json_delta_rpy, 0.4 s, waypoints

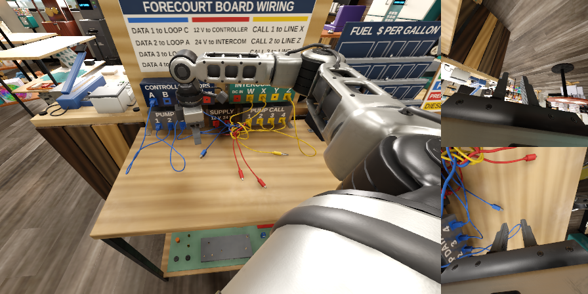R 454 -248 147, -2 -2 -100, -90 44 0, 27. L 445 329 242, 65 0 -76, 0 100 0, 27. Base. Head -40 43. Camera 104 -53 472, 56 -47 -68, -64 -77 0

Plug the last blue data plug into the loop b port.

{"right": {"position": {"x": -0.4, "y": -9.5, "z": -40.1}, "rotation": {"roll": -7.0, "pitch": 3.2, "yaw": 19.5}}, "left": {"position": {"x": 0.1, "y": 0.0, "z": 0.1}}, "base": {"forward": 0.1, "left": 0.0, "turn_left": 0.0}, "head": {"pan": 0.1, "tilt": 0.0}}
